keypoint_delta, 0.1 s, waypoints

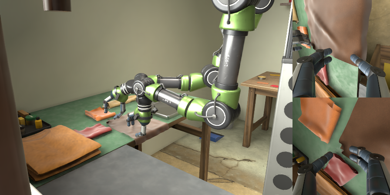R -187 475 1239, -43 90 9, 88 44 -19, 40, tips 0 -29 145, 12 28 146, -12 28 146. L -61 499 1095, -37 79 49, 48 61 -63, 46, tips 0 32 146, 12 -31 147, -12 -31 146. Base. Camera 534, 0 30 95, 100 1 0

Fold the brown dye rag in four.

R499501500496498501504502499t500499500i500501500m500500500 L499501499503503499500497506t500504501i500500500m500500500 B500500500
